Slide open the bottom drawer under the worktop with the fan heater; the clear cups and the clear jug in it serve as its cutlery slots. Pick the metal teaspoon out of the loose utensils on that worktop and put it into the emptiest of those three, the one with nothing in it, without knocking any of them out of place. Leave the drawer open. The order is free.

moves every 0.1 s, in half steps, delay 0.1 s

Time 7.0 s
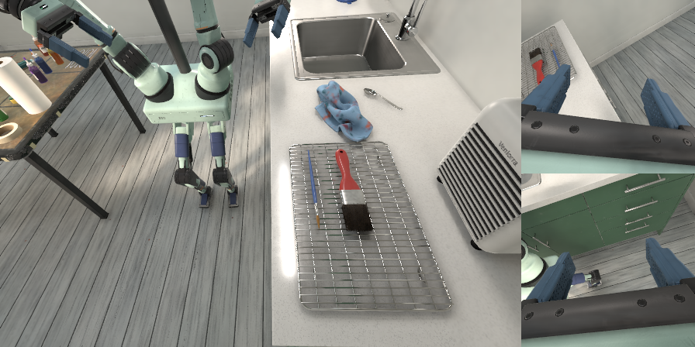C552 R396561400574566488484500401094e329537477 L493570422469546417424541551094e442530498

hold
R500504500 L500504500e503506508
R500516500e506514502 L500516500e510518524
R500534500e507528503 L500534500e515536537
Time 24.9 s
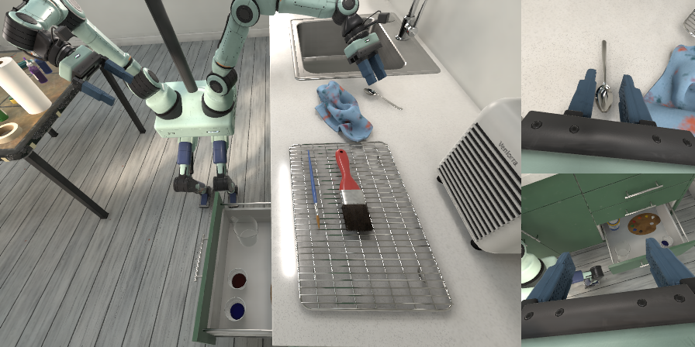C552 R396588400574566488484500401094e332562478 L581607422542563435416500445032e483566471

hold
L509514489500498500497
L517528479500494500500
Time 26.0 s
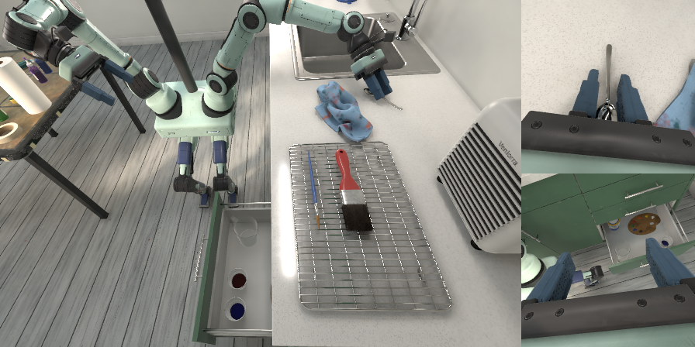C552 R396588400574566488484500401094e332562478 L587617414545563437419500441026e488570468

L500500500
L500500500500500500497
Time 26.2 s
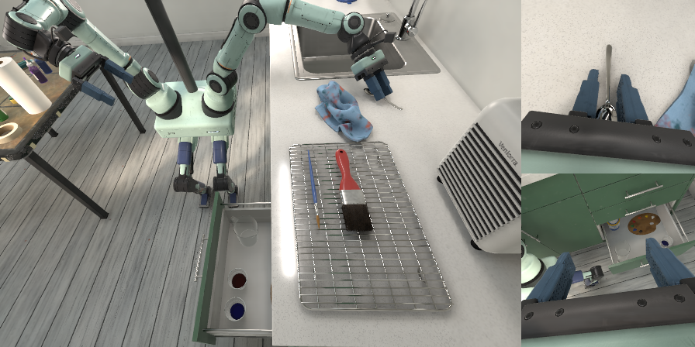C552 R396588400574566488484500401094e332562478 L587616414545563437419500441023e488570468

hold
L500500500500500500497
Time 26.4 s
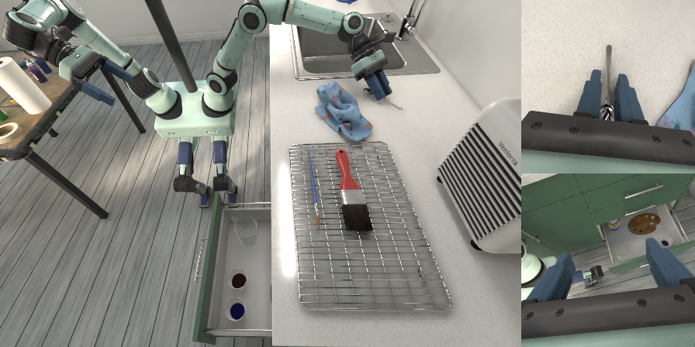C552 R396588400574566488484500401094e332562478 L587616414545563437419500441021e488570468

hold
L500500500500500500497
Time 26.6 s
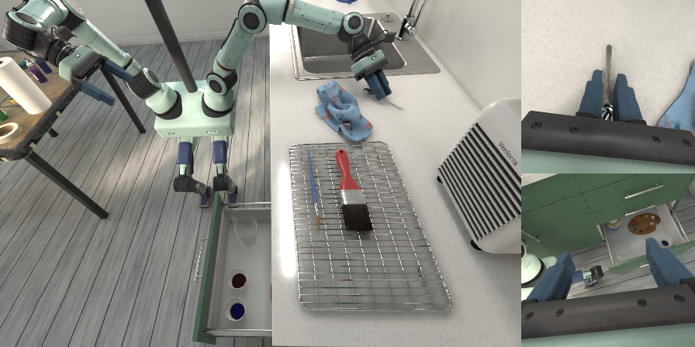C552 R396588400574566488484500401094e332562478 L587617414545563437419500441018e488570468

hold
L500500500500500500497
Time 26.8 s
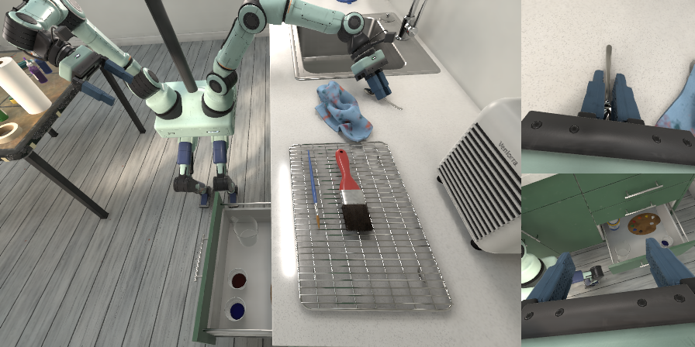C552 R396588400574566488484500401094e332562478 L587617414545563437419500441015e488570468

hold
L500500500500500500497
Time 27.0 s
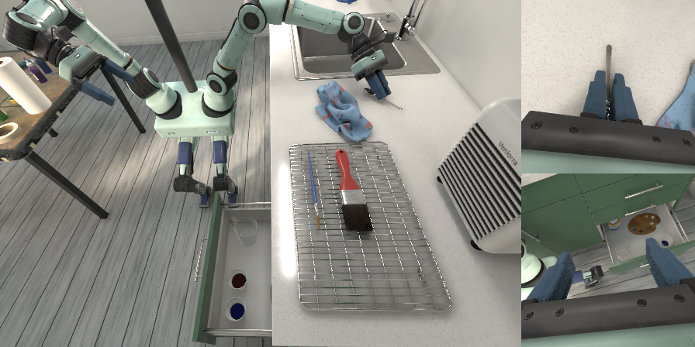C552 R396588400574566488484500401094e332562478 L587617414545563437419500441012e488570468

hold
L500500500500500500497
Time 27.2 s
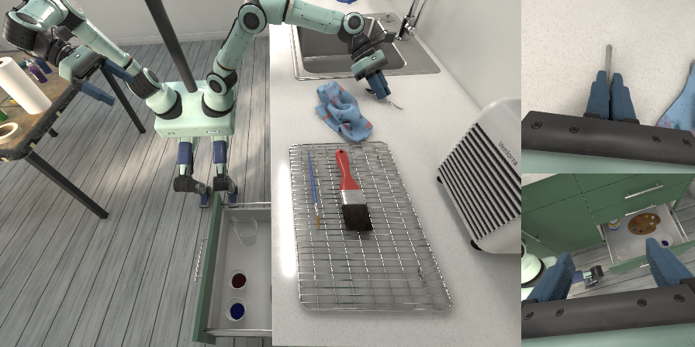C552 R396588400574566488484500401094e332562478 L587617414545563437419500441007e488570468

hold
hold
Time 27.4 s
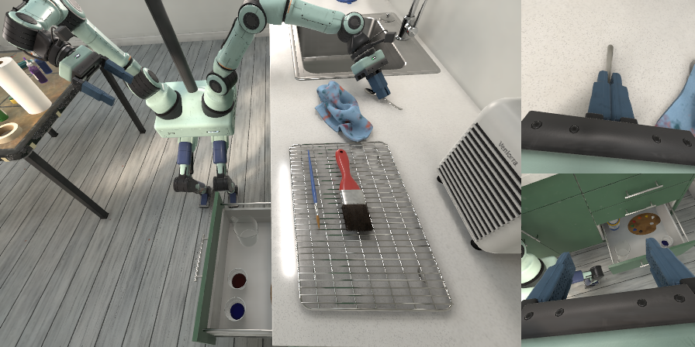C552 R396588400574566488484500401094e332562478 L587616414545563437419500441004e488570468

hold
L495488502
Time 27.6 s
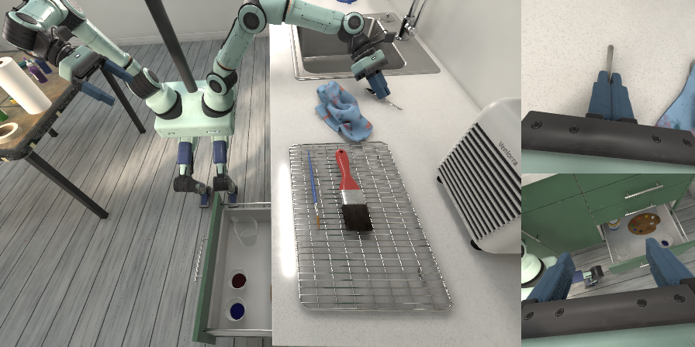C552 R396588400574566488484500401094e332562478 L587617414545563437419500441004e488570468

L489474506500500500507
L480454511
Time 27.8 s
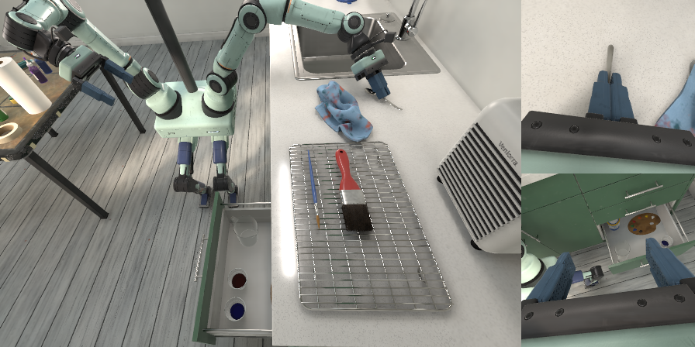C552 R396588400574566488484500401094e332562478 L587615415545563437419500441004e488570468

L475444513
L475444513
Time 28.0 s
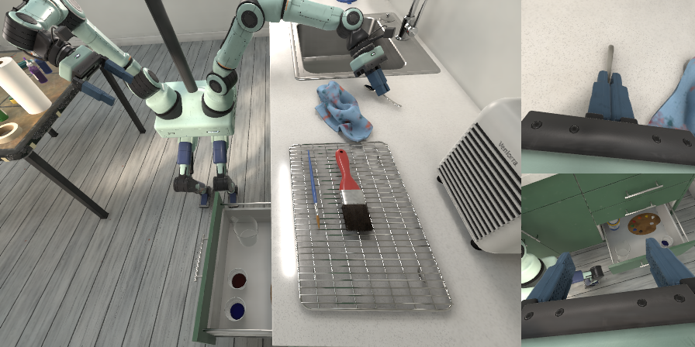C552 R396588400574566488484500401094e332562478 L586613415545564437419500441004e487569469

L478452510
L486468507
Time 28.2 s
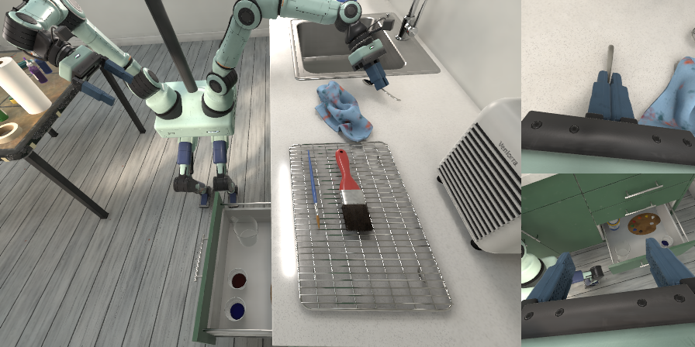C552 R396588400574566488484500401094e332562478 L584608416545563437419500441004e485567470

hold
hold
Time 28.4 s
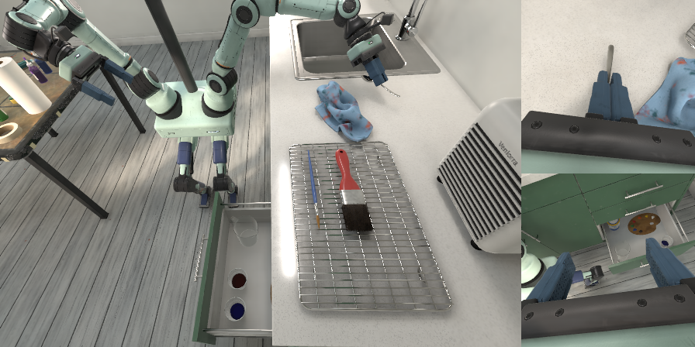C552 R396588400574566488484500401094e332562478 L583606417545563437419500441004e483566471

hold
hold
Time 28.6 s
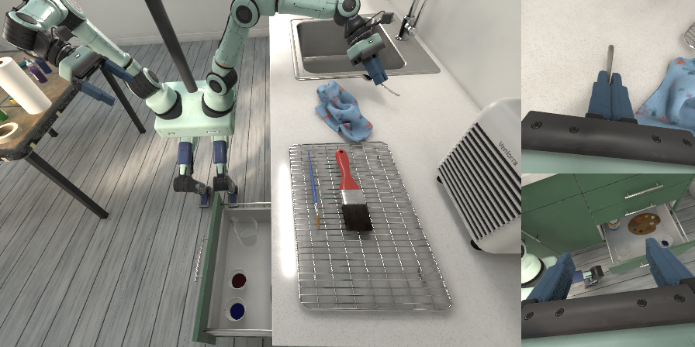C552 R396588400574566488484500401094e332562478 L583605417545564437419500441004e483566471

L487486490503502499500
L471470481503506497500
L447446465506510496500
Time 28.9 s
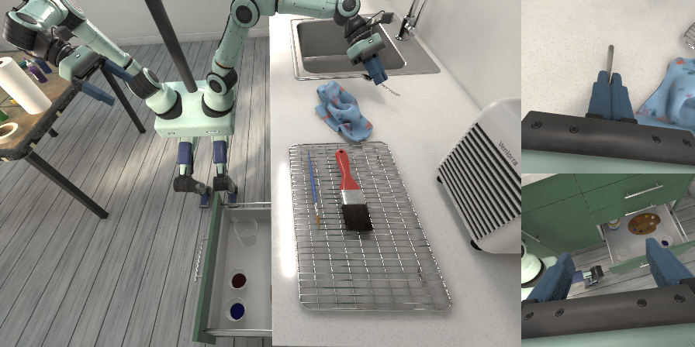C552 R396588400574566488484500401094e332562478 L582605417545564438419500441004e482566471

L426428454507514494500
L407416443509516493500
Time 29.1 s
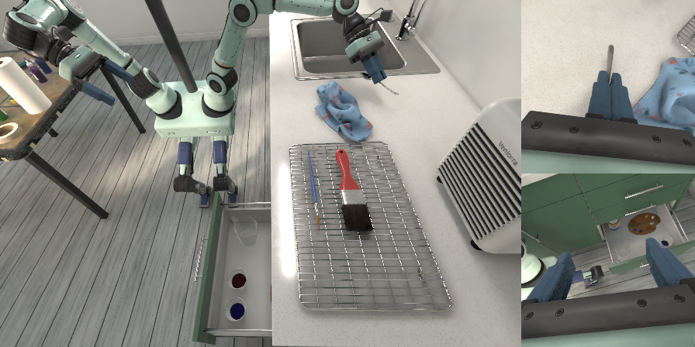C552 R396588400574566488484500401094e332562478 L578601414544564437417502444004e479564472

L394414438509518493500
L382420435508520492500e437474517
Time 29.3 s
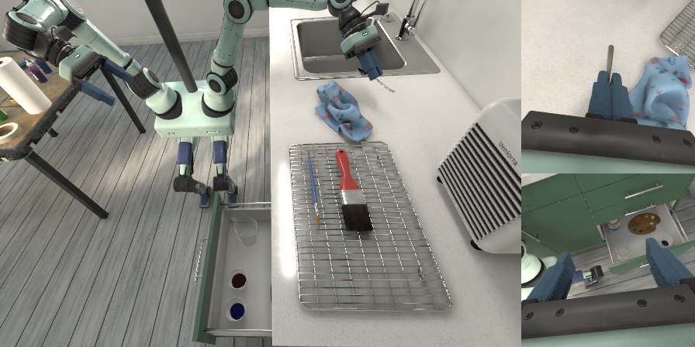C552 R396588400574566488484500401094e332562478 L571595410543565437415505447004e475562473

L373434436507522494500
L364454436505522493500
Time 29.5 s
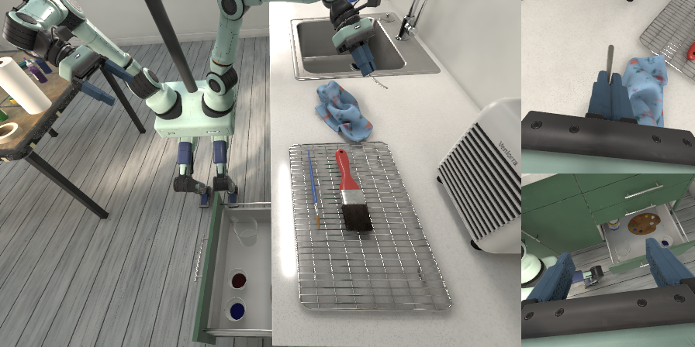C552 R396588400574566488484500401094e332562478 L565590406541565436413507450004e473561474

L356472435504524495500
L350490439502524496500
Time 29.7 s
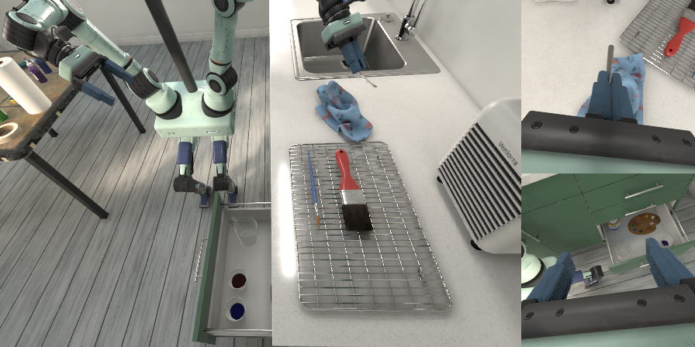C552 R396588400574566488484500401094e332562478 L555585401539565435411509456004e468559475

L346504442501526498500
L346520448498526499500
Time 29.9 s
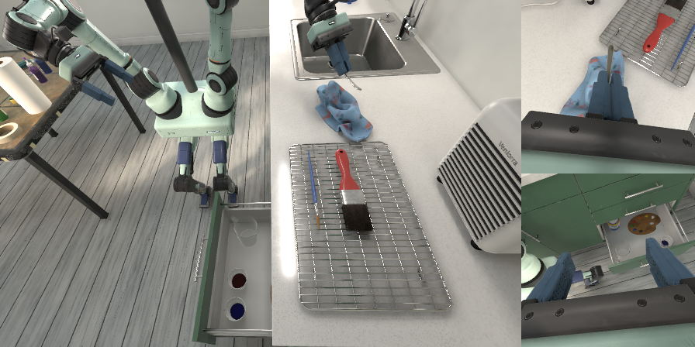C552 R396588400574566488484500401094e332562478 L541584396535565433408511462004e459557479

L347530451498528499500
L347540456498530499500
